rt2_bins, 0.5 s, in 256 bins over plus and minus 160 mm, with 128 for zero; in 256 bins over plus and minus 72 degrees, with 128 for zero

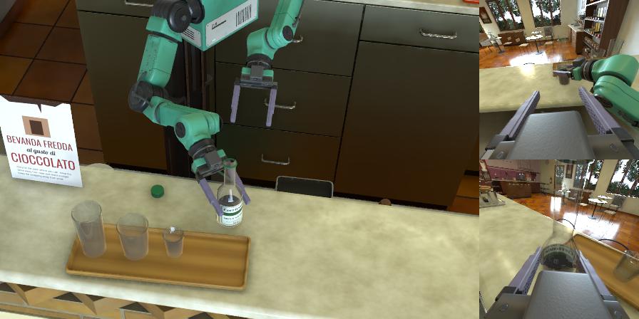R 622 -514 73, 90 -26 -35, -27 -96 0, 63. L 504 -325 154, 53 -76 -38, -82 -58 0, 80. Camera 1348 -1289 1328, -47 51 -72, 73 69 2

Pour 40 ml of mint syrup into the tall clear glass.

0 127 128 147 128 128 128 86 128 128 128 128 128 128 0
